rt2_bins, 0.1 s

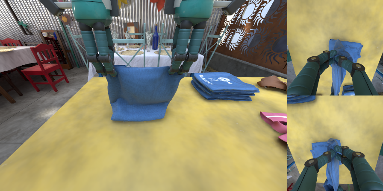R 433 -82 978, 7 2 -100, -100 1 -7, 0, tips 0 -7 146, 12 6 146, -12 5 147. L 432 87 975, 7 0 -100, 100 -1 7, 0, tips 0 6 146, 12 -3 147, -12 -7 148. Base. Head 0 35. Camera 196 0 1058, 82 0 -57, 0 -100 0

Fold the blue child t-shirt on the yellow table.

0 124 128 128 128 128 128 255 128 128 128 128 128 128 128 128 128 124 129 129 128 128 128 255 128 128 128 128 128 128 128 128 128 128 128 128 128 128
